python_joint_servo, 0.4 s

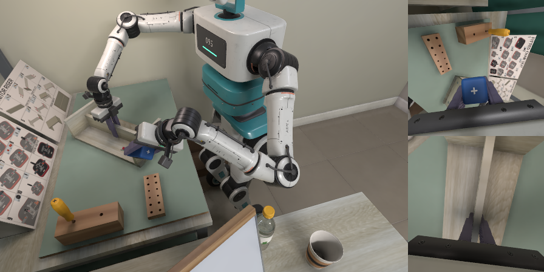R joints 94 27 -123 74 -76 61 98, 540 -204 809, -1 0 -100, -83 -55 0, 16. L joints 30 42 -15 118 69 -79 110, 513 164 1006, 48 -57 -67, 76 -12 65, 42. Torso joints 377. Base. Camera 541 703 1534, -33 -65 -69, -88 48 -4
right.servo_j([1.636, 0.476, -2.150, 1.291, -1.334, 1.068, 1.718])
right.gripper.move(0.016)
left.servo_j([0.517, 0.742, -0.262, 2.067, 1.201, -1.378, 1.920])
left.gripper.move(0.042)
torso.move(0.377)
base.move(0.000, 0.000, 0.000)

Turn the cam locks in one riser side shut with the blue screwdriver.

right.servo_j([1.626, 0.480, -2.155, 1.295, -1.343, 1.049, 1.723])
right.gripper.move(0.000)
left.servo_j([0.019, 0.675, 0.013, 2.255, 1.269, -1.158, 2.239])
left.gripper.move(0.032)
